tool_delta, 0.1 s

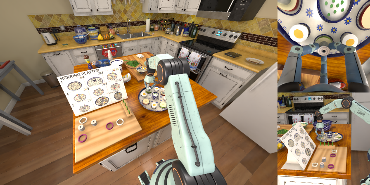R 95 572 647, 1 100 0, -98 1 -20, 30, tips 0 -23 146, 20 12 146, -19 12 146. Base. Camera 616, 0 70 72, 100 0 0

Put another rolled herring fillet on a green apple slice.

R500500501500500500505t500497500i503502500m497501500 B500500500
